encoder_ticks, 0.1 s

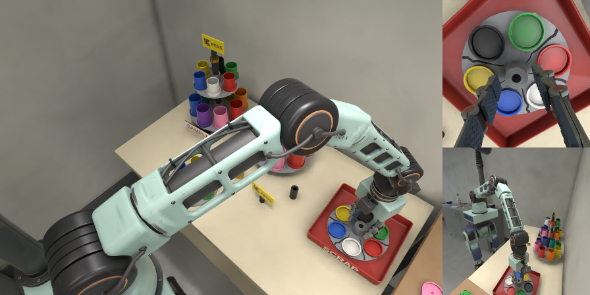R joints 5 69 -15 70 19 44 -16, 620 -142 58, 0 0 -100, -15 -99 0, 48. Torso joints 446. Base. Camera 114 -249 905, 33 53 -78, 81 -58 -6
2105,2833,1883,2841,2270,2545,1867,48,446,0,0,2048

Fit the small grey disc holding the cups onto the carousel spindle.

2095,2796,1880,2876,2266,2549,1871,48,446,0,0,2048
